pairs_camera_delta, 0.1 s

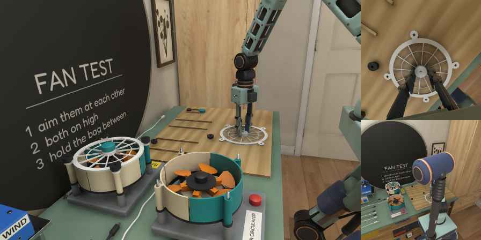R 266 37 991, 6 93 36, 87 -23 44, 36. Base. Camera 442, -6 -93 -36

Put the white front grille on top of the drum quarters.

position x=-1 y=-16 z=-6 grip=-36
